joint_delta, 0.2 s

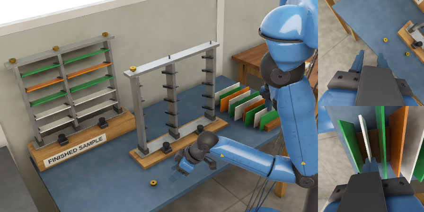R joints 73 -5 100 0 -96 -133, 175 -528 88, 0 0 -100, 87 -49 0, 4. L joints 3 -24 129 0 -69 5, 413 232 205, 59 3 -81, 12 -99 6, 42. Torso joints 679. Base. Camera 19 1063 1074, 39 -76 -52, -90 -42 -7

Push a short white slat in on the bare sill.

R500500506501495499496 B500500500
